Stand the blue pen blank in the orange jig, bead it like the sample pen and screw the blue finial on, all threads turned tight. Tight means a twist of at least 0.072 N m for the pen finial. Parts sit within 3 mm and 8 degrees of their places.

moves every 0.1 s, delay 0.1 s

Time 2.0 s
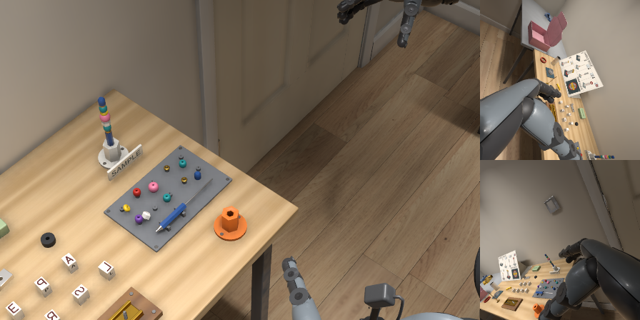C551 R557703492441537428421494561096t517487622i529606624m506607625r482607621e674742499 L504688351450526582572461557096t517513622i529394624m506393625r482393621e589744312

hold
Rm500498500
Rm500481499r501490501
Rm500456486r504458495
Ri500499500m500445464r505437468
Rm500460458r503450449
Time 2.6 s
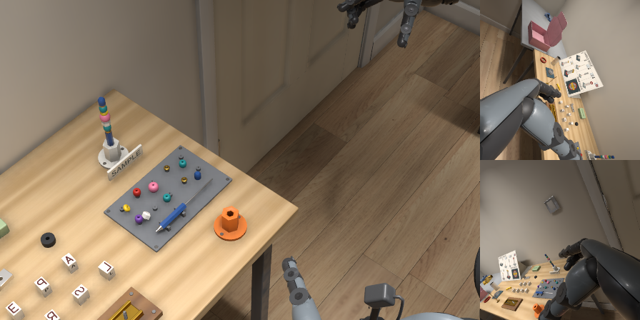C551 R557703492441537428421494561085t517487622i529606624m506572617r485576620e674742499 L504688352450526582572461557096t517513622i529394624m506393625r482393621e589744312

Rm500483470r501478455
hold
Rm500498494r500500492
Rm500500495
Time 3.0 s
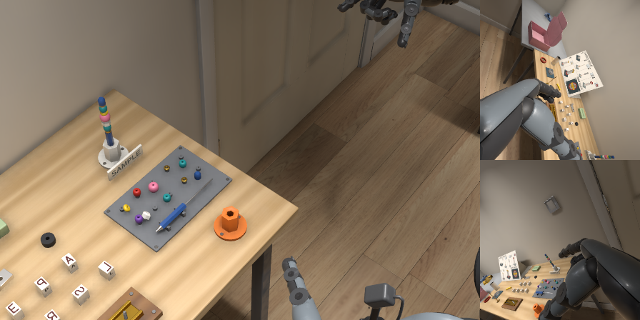C551 R557703492441537428421494561071t517487622i529605624m506544579r487540569e674742499 L504688352450526582572461557096t517513622i529394624m506393625r482393621e589744312

R500499499
R499497498499499501500
R498494495498498503500e499499501
R498490491497497504500e499498502
